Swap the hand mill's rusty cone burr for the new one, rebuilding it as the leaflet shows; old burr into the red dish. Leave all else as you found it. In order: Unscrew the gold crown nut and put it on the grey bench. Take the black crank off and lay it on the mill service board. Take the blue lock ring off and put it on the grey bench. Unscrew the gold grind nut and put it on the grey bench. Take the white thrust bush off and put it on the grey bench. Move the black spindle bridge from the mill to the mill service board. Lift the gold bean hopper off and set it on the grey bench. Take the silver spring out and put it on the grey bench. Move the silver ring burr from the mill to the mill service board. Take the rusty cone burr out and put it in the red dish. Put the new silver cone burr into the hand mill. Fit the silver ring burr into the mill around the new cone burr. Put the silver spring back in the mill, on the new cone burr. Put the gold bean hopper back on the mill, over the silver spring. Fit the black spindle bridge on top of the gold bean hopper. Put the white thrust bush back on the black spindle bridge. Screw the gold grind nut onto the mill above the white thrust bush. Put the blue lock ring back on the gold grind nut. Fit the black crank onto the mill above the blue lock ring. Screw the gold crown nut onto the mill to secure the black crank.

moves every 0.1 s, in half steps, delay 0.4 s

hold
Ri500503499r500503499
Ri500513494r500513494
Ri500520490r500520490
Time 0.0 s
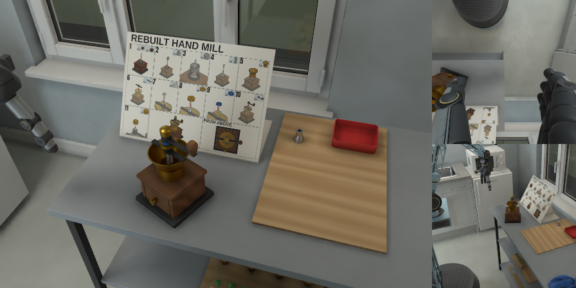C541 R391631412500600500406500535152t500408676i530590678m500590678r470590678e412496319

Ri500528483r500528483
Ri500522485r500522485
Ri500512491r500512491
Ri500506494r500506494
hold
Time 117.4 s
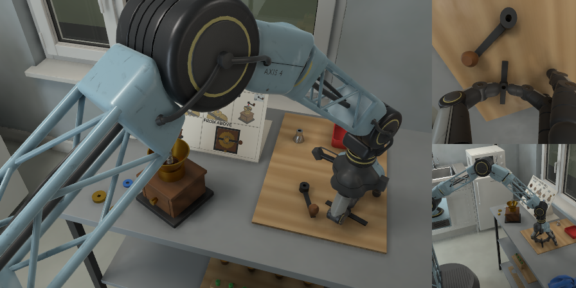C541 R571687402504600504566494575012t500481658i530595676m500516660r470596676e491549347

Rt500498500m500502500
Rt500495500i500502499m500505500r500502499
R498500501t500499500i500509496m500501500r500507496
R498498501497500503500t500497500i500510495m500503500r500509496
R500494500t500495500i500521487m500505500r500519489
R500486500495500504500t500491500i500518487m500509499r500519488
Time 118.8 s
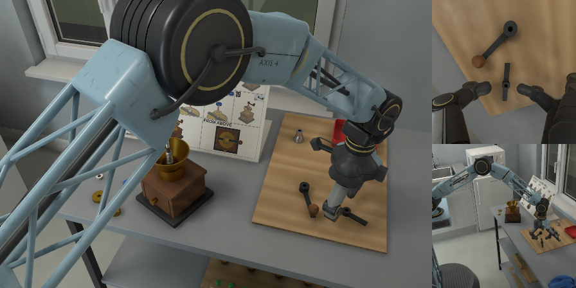C541 R568680403500600500566500575053t500462662i530623658m500538665r470624658e489548348

R402446517t500489500m500512501
R399446516t500490499m500511500e425444495
R399448516
R399450516
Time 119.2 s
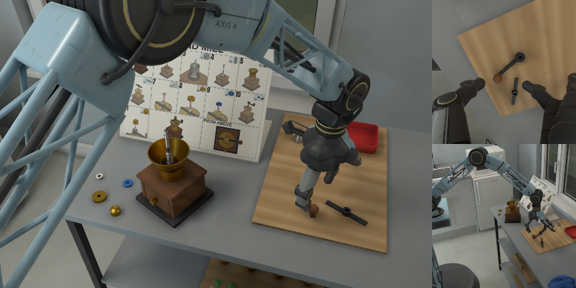C541 R551670406500600501566499575082t500446676i530624657m500551678r470625657e478536347

R401450515
R401448515
R399448516
R399450516
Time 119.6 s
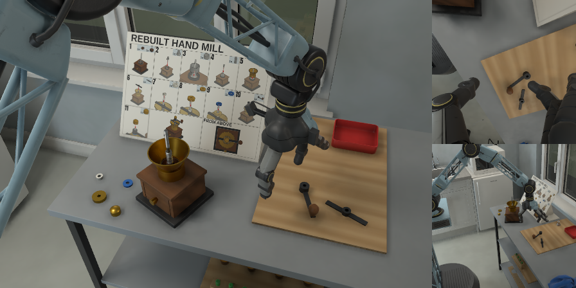C541 R531660409501600501566499575104t500435676i530624657m500563678r470624657e463524345

R400452518
R400452518
R399450516
R399450516
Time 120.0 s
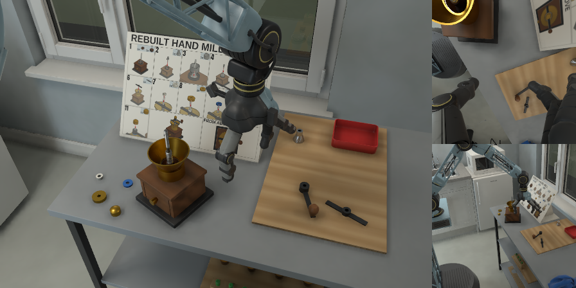C541 R511649412500600500566499575105t500435676i530624657m500563678r470624657e450514341

R399452516
R409458516
R422462513
R442472509
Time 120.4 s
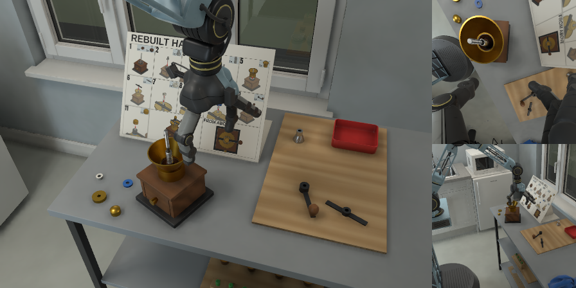C541 R491640416500600500566499575106t500434676i530624657m500563678r470624657e438507336

R461480506
R478498502
R493510501
R500514500
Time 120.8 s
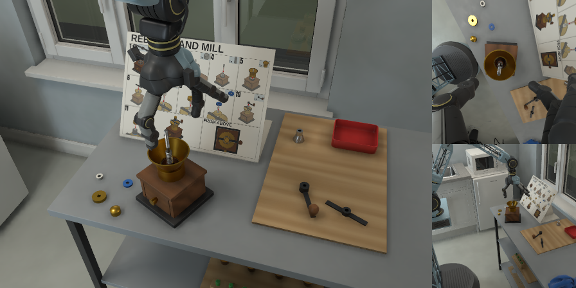C541 R473631419500600500566499575106t500434676i530624657m500563678r470624657e429502331

R500508500
R500504500
hold
hold
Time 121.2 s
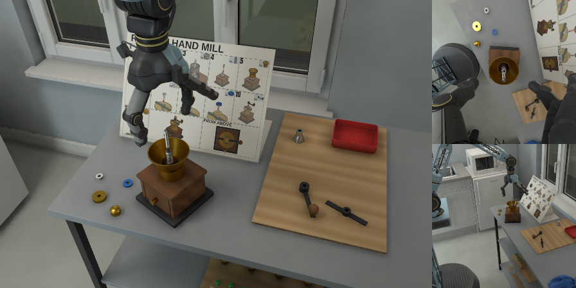C541 R469631419500600500566500575106t500434676i530624657m500563678r470624657e427502330

hold
hold
R500510500
R500522500
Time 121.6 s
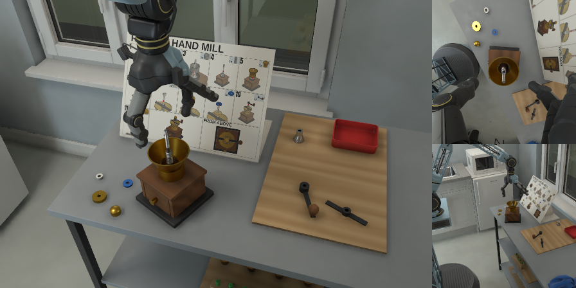C541 R469632420500600500566500575106t500434676i530624657m500563678r470624657e427502330

R500542500
R500556500
R500574500
R500584500
R500582500
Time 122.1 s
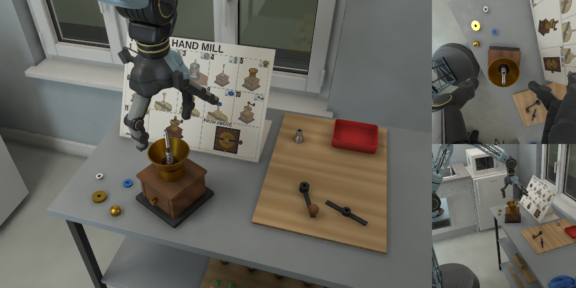C541 R469635420500600500566500575106t500434676i530624657m500563678r470624657e427502331

R500568500
R499548498
R499534498t500506500m500498500
R502520499t500510500m500494500
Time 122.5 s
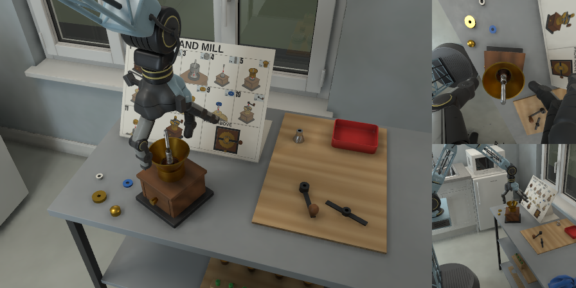C541 R469650420500600499566501575106t500434676i530624657m500563678r470624657e429507338

R502512499t500512500m500491500
R500504500t500509500m500489500
Rm500489500
Rt500504500m500495500
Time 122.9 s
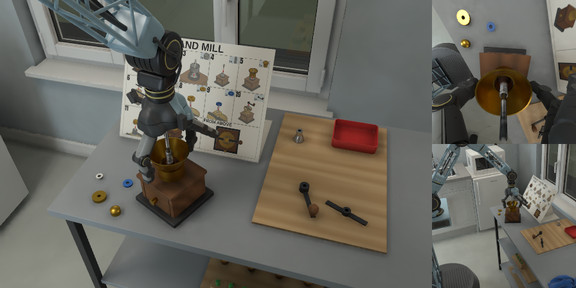C541 R469659419500600500566500575102t500437676i530624657m500563678r470624657e431511343

Rt500497500m500495500
Rt500501500m500495497
Rt500504500
Rm500495494
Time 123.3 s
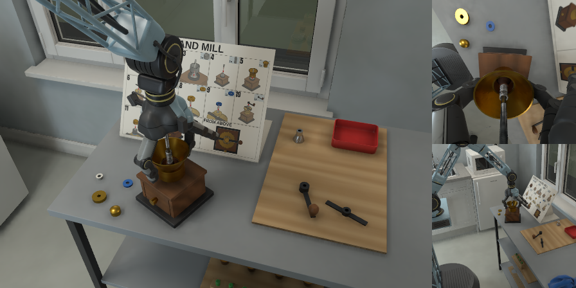C541 R469660419500600500566500575080t500447676i530624657m500550678r470624657e431511344

Rt500505499m500495493
Rt500499500m500495492
Rt500501500m500499500
Rt500505500i500498502m500495502r500499501
Rt500510499i500493506m500491502r500495504
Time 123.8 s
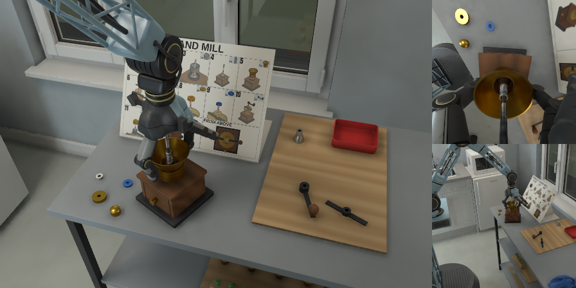C541 R469660419500600500566500575072t500449676i530624657m500544674r470624657e431511344

Rt500511499i500493506m500487499r500491508
Ri500492506
Rt500509500i500492506m500486496r500492506
Ri500492506r500492506
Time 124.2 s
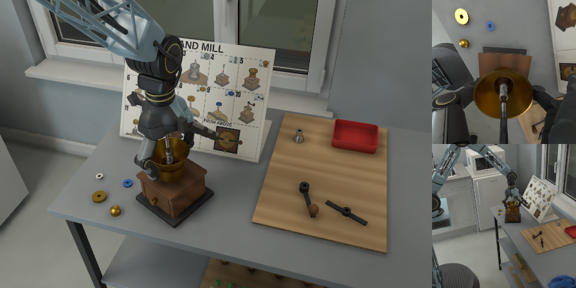C541 R469660419500600500566500575069t500450676i530624657m500542671r470624657e431511344

Ri500492505r500492505
Rt500507499i500492505m500487496r500492505
Ri500492505
Ri500492505r500494504
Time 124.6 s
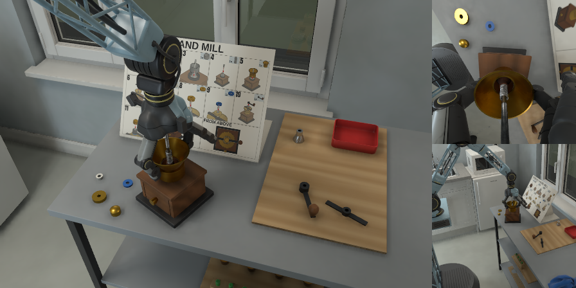C541 R469660419501600501566499575064t500454675i530615664m500541671r470615665e431511344

Ri500492505r500494503
R501498502
R501496502
R501494502i500499500m500487497r500497501
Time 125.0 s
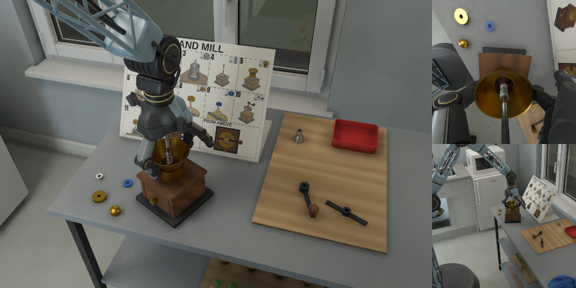C541 R469660419501600501566499575063t500454675i530606671m500540671r470606671e431511344

R501492502i500501499r500496502
R501486502
R500476500t500507500i500498500r500497501
R500466497
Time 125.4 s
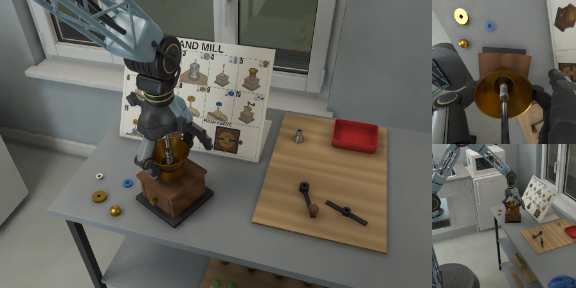C541 R469660419501600501566499575063t500454675i530598676m500540670r470600674e431511344

R502452499i500497501
R500442500
R500440500
R499442498
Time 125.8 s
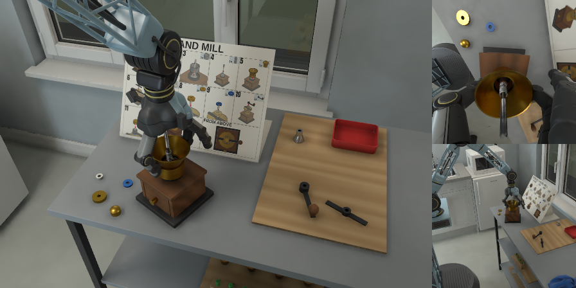C541 R469657420500600500566499575060t500455675i530597675m500539670r470595676e431510343

R500442500
R500442500
R500444500
R500444500
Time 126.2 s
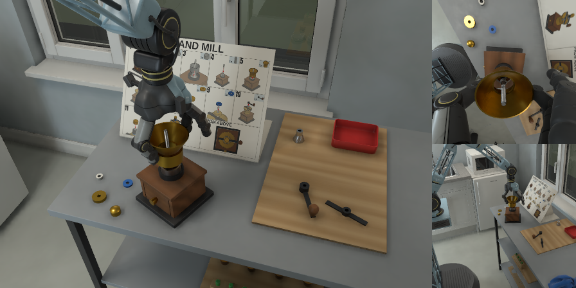C541 R469647420500600500566500575060t500455675i530595676m500539671r470595676e429507338

R500444500
R500442500
R500444500500496500500
R491440505500484500500
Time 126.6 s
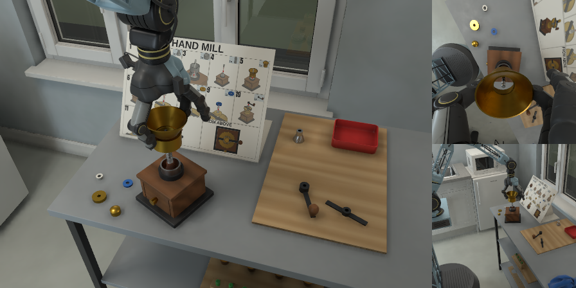C541 R469636419500600500566500575060t500455675i530595676m500539671r470595676e428503332

R480442517500468500500
R459478535500454500500
R442522549499448498500
R435558554497444500500
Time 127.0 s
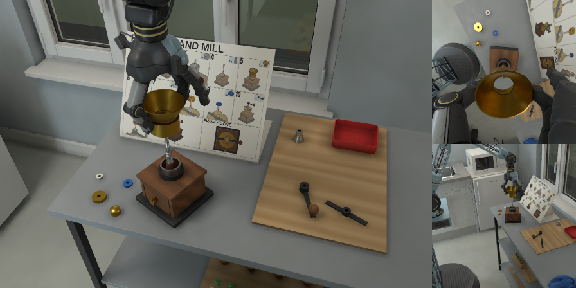C541 R469624420500600500565500576060t500455675i530595676m500539671r470595676e427500327

R439572551500444500500
R448578544501444502500
R451580541501444502500
R451584541500444500500
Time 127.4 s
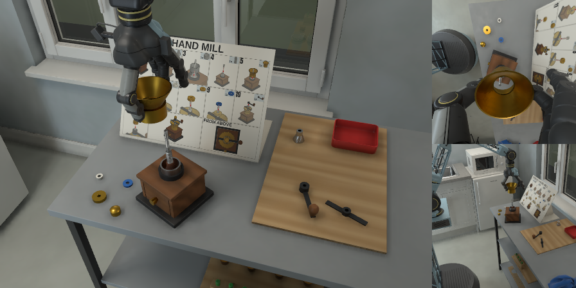C541 R461623427500600500538500593060t500455675i530595676m500539671r470595676e426501328

R451584538502444499500
R453586537503444500500e502542556
R457588536503444500500
R460590533500444500500
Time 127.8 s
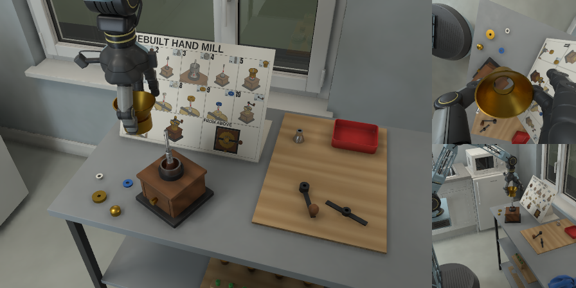C541 R450639436500600499499501600060t500455675i530595676m500539671r470595676e427507339

R463590531502444499500
R468584527503448500500
R474578522503454500500
R483562514501464502500
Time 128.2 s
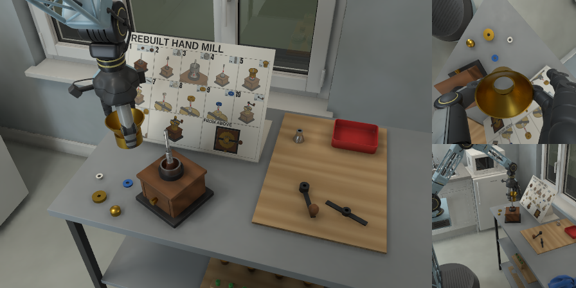C541 R441657444500600499460501592060t500455675i530595676m500539671r470595676e428516351

R490548506501474502500
R496532501501486502500
R499526498
R501518502502500499500
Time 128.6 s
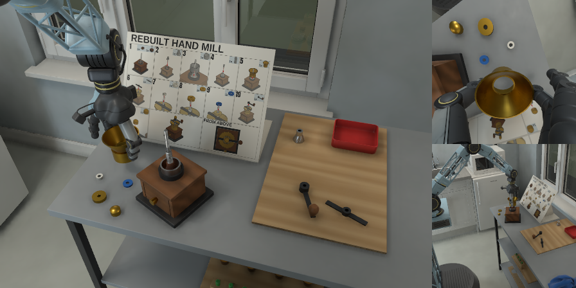C541 R435674449500600500431501572060t500455675i530595676m500539671r470595676e431527361

R502512499
R502508499
R500506497
R500506500
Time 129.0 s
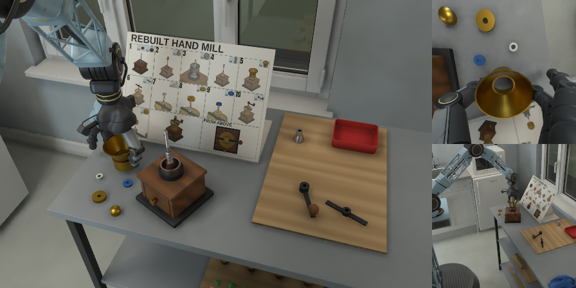C541 R433681450500600500425500566060t500455675i530595676m500539671r470595676e432531365

hold
hold
hold
R499506498t500503499m500495499
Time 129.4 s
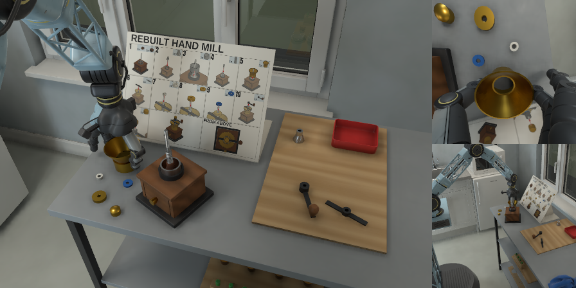C541 R434682449500600501425500566060t500455675i530595676m500539670r470595676e432532366

Rt500499500m500499500
Rm500500501
R500506500m500501502
Rt500500501m500501503
Rt500499501m500501504
Rt500495500i500502499m500504507r500502499
Rt500489500i500515492m500512507r500515492
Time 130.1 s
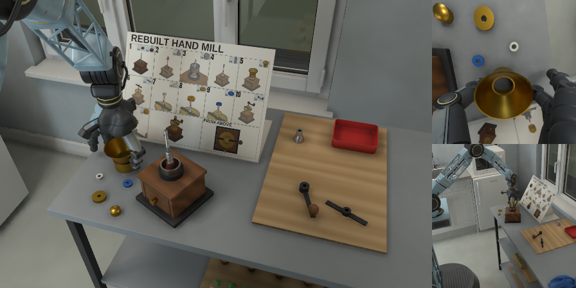C541 R434683449500600501425499566063t500454675i530595676m500540670r470595676e432532366

Rt500484500i500517491m500514504r500517491
Rt500480499i500516490m500513500r500516490
Rt500486500i500515489m500511499r500515489
Rt500494500i500513490m500508499r500513490
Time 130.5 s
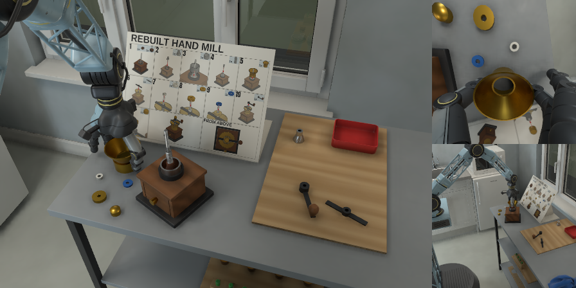C541 R434683449500600500425500566068t500451676i530595676m500543675r470595676e432533367

Rt500501500i500509493r500509493
Ri500505496r500505496
Rr500503498
hold
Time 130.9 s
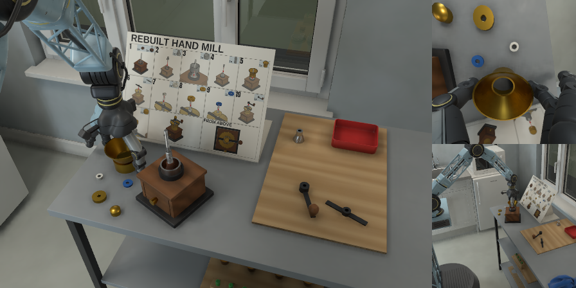C541 R434683449500600500425500566102t500433676i530614665m500559679r470614665e432533367

hold
R500492500
R500482500
R500468500
